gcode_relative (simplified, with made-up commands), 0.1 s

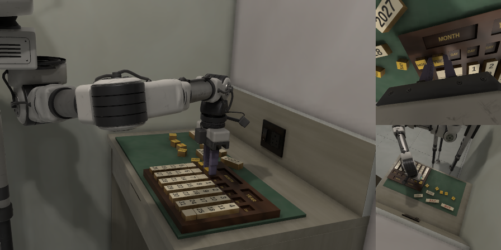R 662 -114 42, 0 0 -100, 1 -100 0, 24. Camera 240 -971 437, 36 89 -28, 93 -36 5

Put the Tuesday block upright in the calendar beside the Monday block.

G91 G1 X0.0 Y0.0 Z0.0 A0.0 B0.0 C0.0 S39.1
